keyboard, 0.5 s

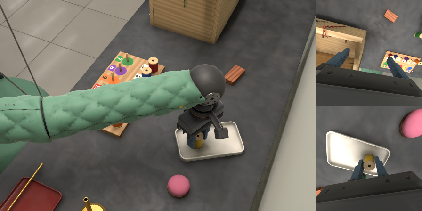R 100 802 537, 0 100 0, -77 -1 -63, 33. L 134 584 929, 0 100 0, -43 0 -90, 110. Camera 833, 0 78 63, 100 0 0

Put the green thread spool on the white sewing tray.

R> d1 r20 w1 z19
